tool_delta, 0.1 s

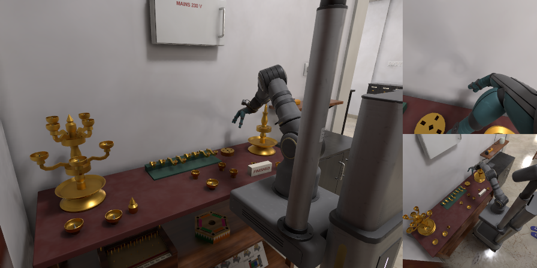R 199 352 1235, -39 92 -7, -20 -1 98, 81, tips 12 -9 104, 20 85 106, 5 89 105. Base. Camera 523, 0 32 95, 100 -1 0

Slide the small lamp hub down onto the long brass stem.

R508489574512502470500t500500500i500503499m500500500 B500500500
